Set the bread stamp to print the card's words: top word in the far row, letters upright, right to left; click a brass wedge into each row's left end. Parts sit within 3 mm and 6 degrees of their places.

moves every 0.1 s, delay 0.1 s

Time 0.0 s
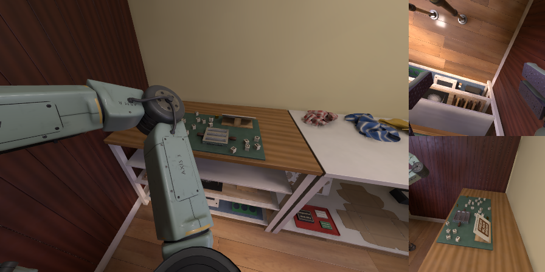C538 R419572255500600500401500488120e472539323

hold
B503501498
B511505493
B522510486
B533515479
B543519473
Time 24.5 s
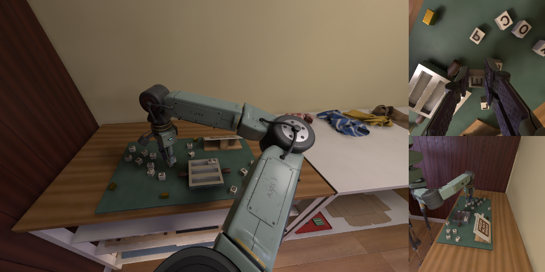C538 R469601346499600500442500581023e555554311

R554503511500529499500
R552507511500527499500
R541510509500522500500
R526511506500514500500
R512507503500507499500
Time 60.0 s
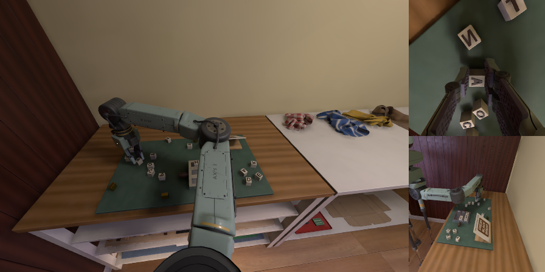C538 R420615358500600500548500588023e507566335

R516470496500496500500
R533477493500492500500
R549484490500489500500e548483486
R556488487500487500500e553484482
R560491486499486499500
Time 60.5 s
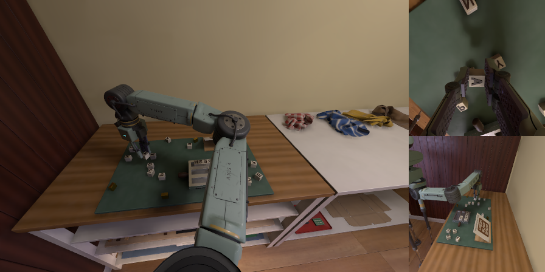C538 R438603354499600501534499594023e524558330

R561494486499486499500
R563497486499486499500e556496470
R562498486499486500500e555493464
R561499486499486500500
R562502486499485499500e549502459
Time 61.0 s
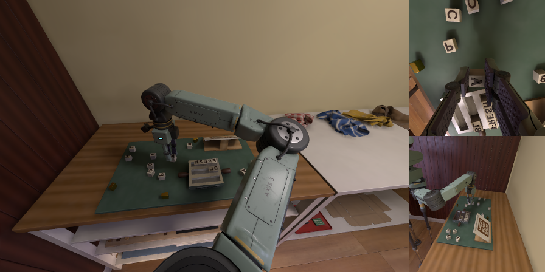C538 R470602347499600501510499600023e553557314

R562504486499485499500e545499454
R559506486499486499500e541506455
R547510489500489499500e531513465
R532512493500493499500e520506474
R515508497e510498485
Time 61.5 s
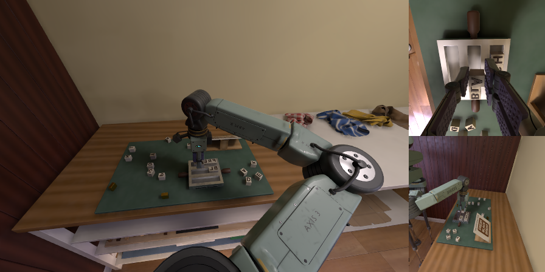C538 R496605341500600500488500599023e571560294

R505503499500499500500e503497494
hold
hold
R500506500
R501512500
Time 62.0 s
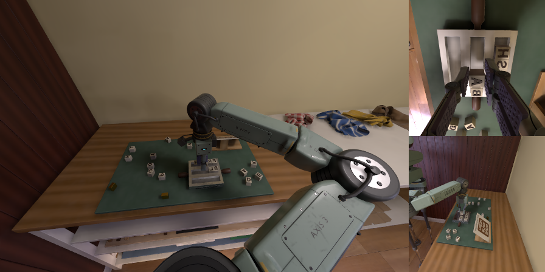C538 R497607341500600500487500599023e572560292

R501514501
R501512500
R501511500500499500500
R501508500
R502505500
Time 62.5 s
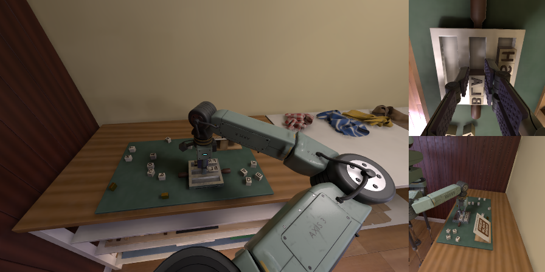C538 R498613341500600500487500599023e573563292

R503502500
hold
hold
R501500501500501499510
R501500501500501499508
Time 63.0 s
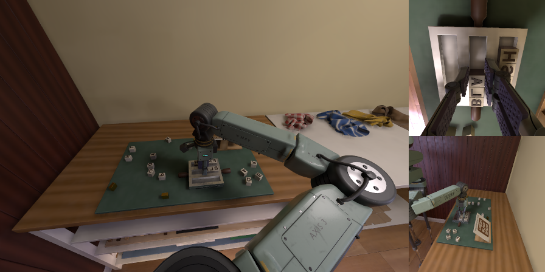C538 R498614341500600500487499599023e574564292

hold
R501500500
R500493500
R500482500
R495477500500492500500
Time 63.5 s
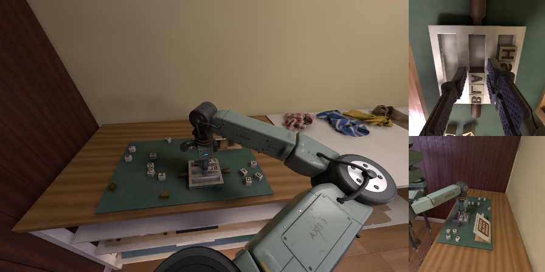C538 R499612341500600500487500599031e573563292

R486480500500479500500
R477486500499467500500e487490516
R472492500499459500500e484488518
R469495499500454500500e482496523
R468497500500453500500
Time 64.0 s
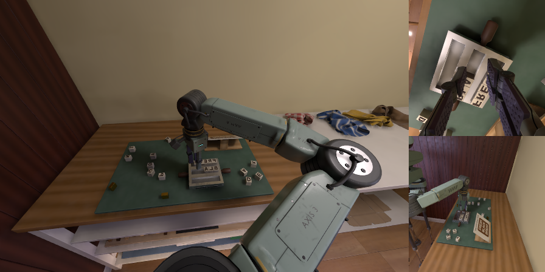C538 R487603341500600500433500575031e566558300

R469498500500454500500e480498523
R469500500500454500500e480493519
R469500499500453500500e479500521
R468501500500453501500e477508524
R468502500500453501500e478501520
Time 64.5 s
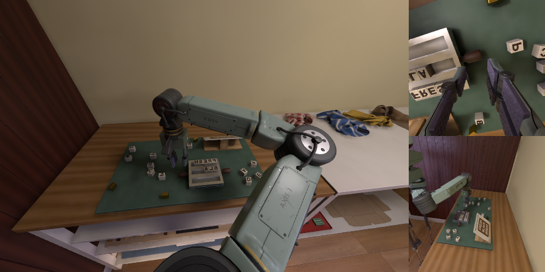C538 R471603341500600500400500500031e555558313

R469503500500453500500e478495517
R469504499500452500500e475501519
R469505500500453500500
R469507500500454500500
R469509500500454501500
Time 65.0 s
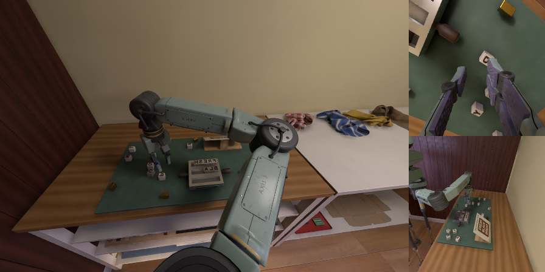C538 R454606341501600500434500425031e541561323

R472511500500458501500
R480513500501469500500
R487511500501480500500
R494506500500491500500
R499501500
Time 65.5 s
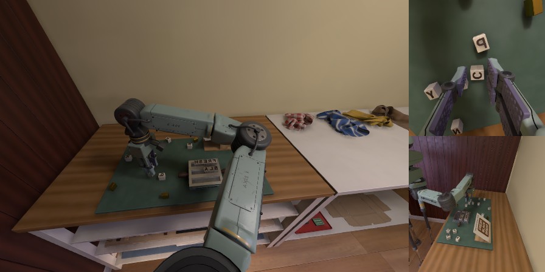C538 R445611341500600500478500402031e532566329

hold
hold
hold
R500507500
R499514500
R499517500
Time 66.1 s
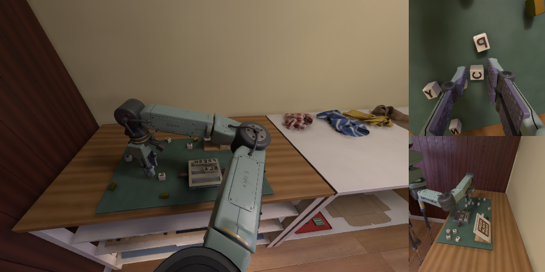C538 R445613341500600500478500402031e533568329

R500514500500499501500
R500508500
R500503500500500500500
hold
hold
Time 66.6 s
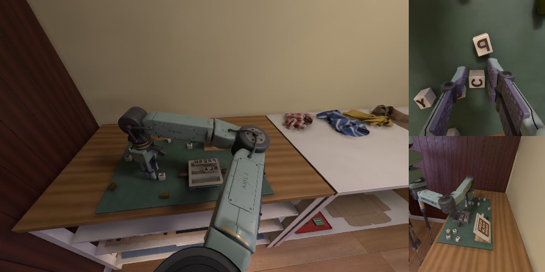C538 R445617341500600500478500402031e533570329

R500500500500500500469
hold
hold
hold
hold
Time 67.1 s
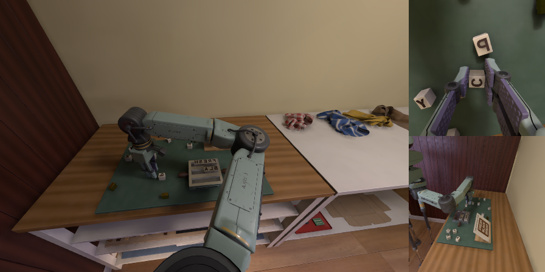C538 R445617341500600500478500402023e533570329

hold
R500497500
R500484500
R501471500500502500500
R508471500500514500500
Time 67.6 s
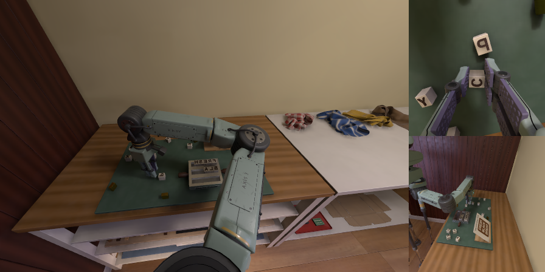C538 R445613341500600500478500402023e533567328

R517479500500527500500
R524486500500538500500
R526490500500544500500
R527492499500547500500
R528494500500547500500
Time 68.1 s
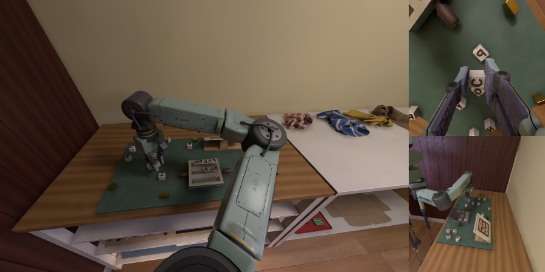C538 R455604341500600501427500431023e543559321

R528495500499547500500e524483478
R528496500499547500500
R528497500500547500500
R528498500500548500500
R528500499499548500500
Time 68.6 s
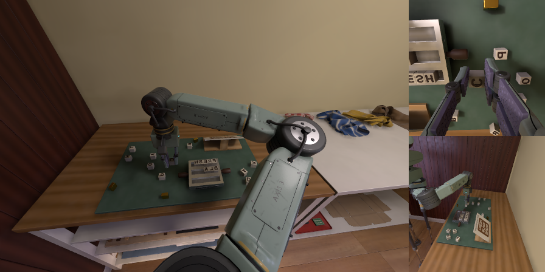C538 R470602341500600501401500510023e555551309

R527500499499546500500
R528501500500547499500e518499480
R527502500500547500500e517503481
R527505500500547500500
R527506500500545500500e515498478
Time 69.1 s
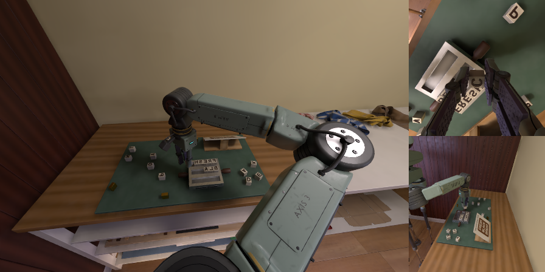C538 R484602340500600500443500582023e565548297

R521509499500536500500e514510487
R515511500500526500500e510511493
R507507500500513499500
R502502500
hold
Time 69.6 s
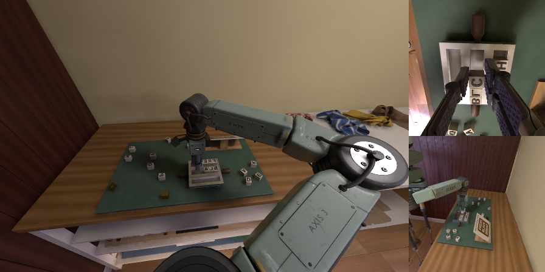C538 R492606340500600500487500599023e569551293

hold
R500506500
R501513500
R501515500
R501513500
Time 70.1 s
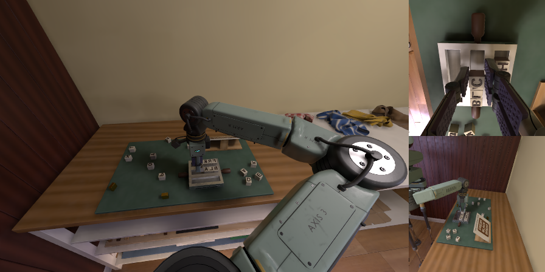C538 R493610340500600500487500599023e569553293

R500510500
R501508500
R502504500
R503502501
hold
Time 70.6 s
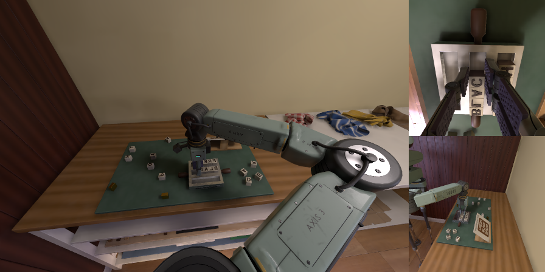C538 R493614340500600500487500599023e570554293

hold
R501500500
hold
R501500500500500500510
R501500500500500500508
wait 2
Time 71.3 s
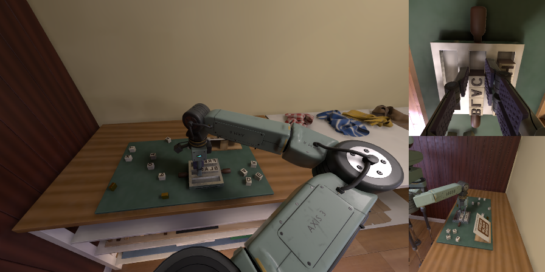C538 R494614341500600500487500599030e570555293

R500498500
R500488500
R502478501500502500500
R513477503500512500500
R527482507500524500500
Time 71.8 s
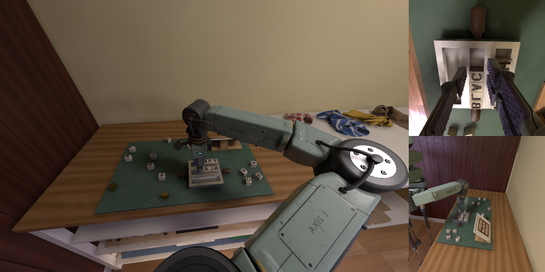C538 R494609341500600500488500599031e570553292

R540488510500534500500
R546492512500540500500
R549496512500543500500e512504476
R548499512500542500500e512510481
R549502513500543500500e509505482
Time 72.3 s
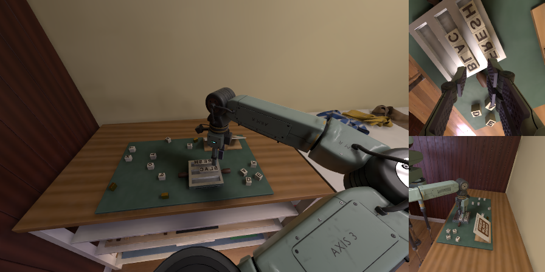C538 R516603346500600500553500585031e577551278

R548502512500542499500
R548504512500542499500
R549505512500542500500
R548508512500542500500
R547511512500541500500
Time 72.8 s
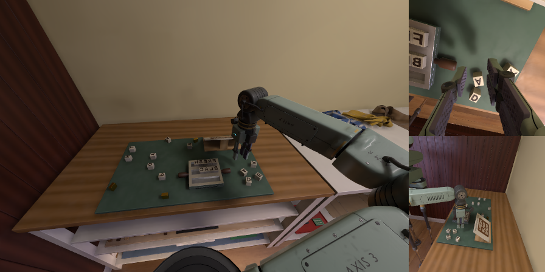C538 R542605353499600500597501524031e579549270

R537514510500533499500
R526514507501523499500
R513509504501512499500
hold
R500500500
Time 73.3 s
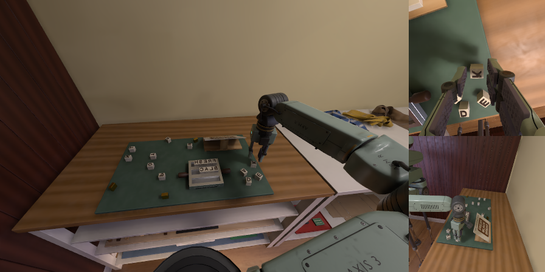C538 R556611357500600500598500480031e579550269

hold
R500501500500500500500
R499507500
R499513500500501500500
R499516500
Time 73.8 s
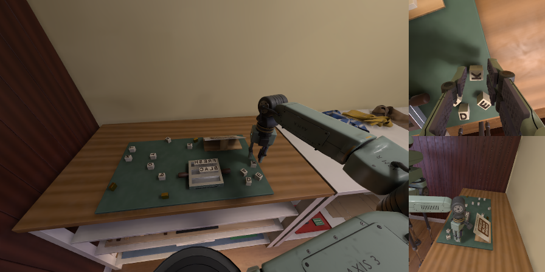C538 R556613357500600500598500480031e579550269

R499514500
R500508500
R500503500
hold
hold
R500500499500500500469
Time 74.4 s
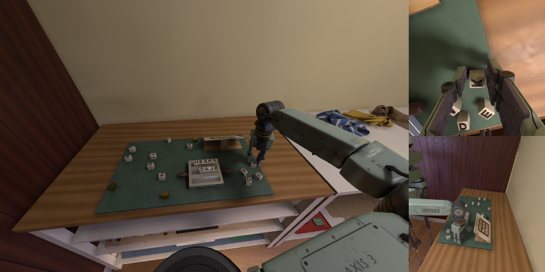C538 R556617357500600500598500479031e580553270

hold
R500500500
hold
hold
hold
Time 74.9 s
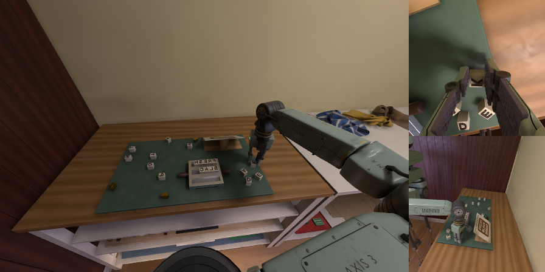C538 R556618357500600500598500479023e580553270

hold
hold
R500492500
R500477500
R492469498500494500500
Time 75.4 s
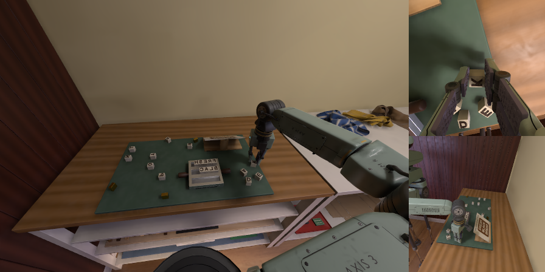C538 R556614357500600500598500479023e579551269

R478472495500482500500
R463481491499471500500
R454486489499463500500
R447490487500458500500
R445493487500456500500
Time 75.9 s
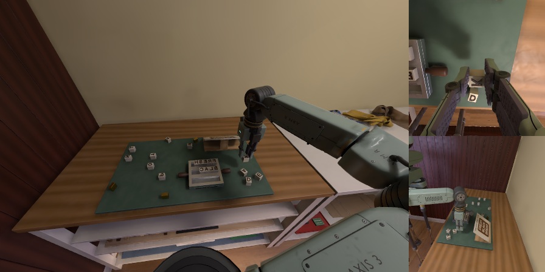C538 R537603352500600500595499531023e578548272

R446495487499456500500
R445497487499456501500
R445499487500457501500
R447500487500458501500
R447502487499458500500
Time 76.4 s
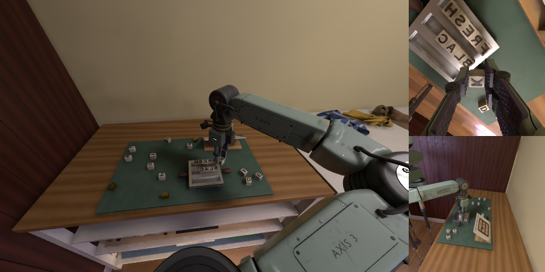C538 R508602345500600501545499589023e574550283

R446505487499457500500
R452509489500462501500
R467511492500473501500
R482509495500485501500
R492505498500494501500
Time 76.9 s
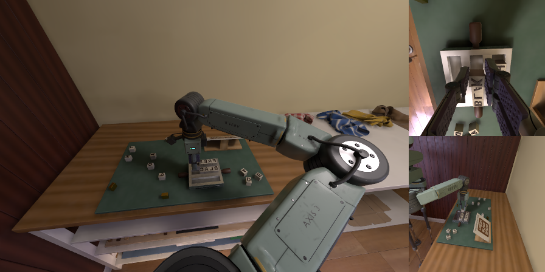C538 R488606340500600500490500599023e568554297

hold
hold
hold
R501506501
R502513501
R502515500500499499500
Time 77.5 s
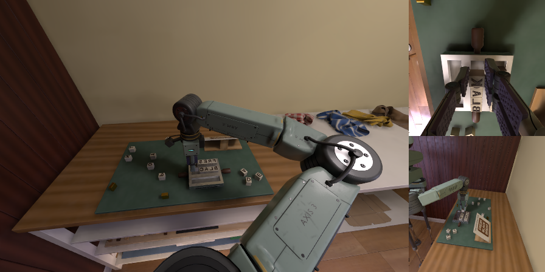C538 R487608340499600500487500599023e567556298

R501512500
R500510500500500500500
R501508500
R502505500
R503502500
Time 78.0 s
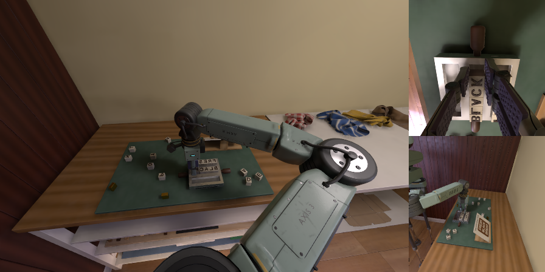C538 R488614340500600500487500599023e568558298

hold
hold
R501500500500500500510
R501500500500500500508
hold
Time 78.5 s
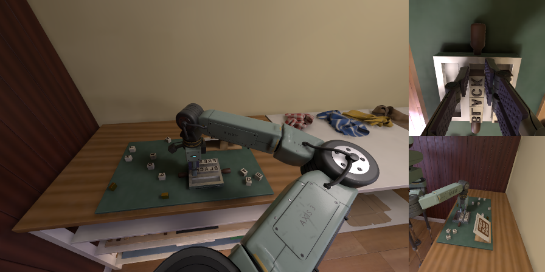C538 R489614340500600500487500599024e568559298

R500500501
R500498501
R500488500
R499478502500498500500
R497476514500486500500
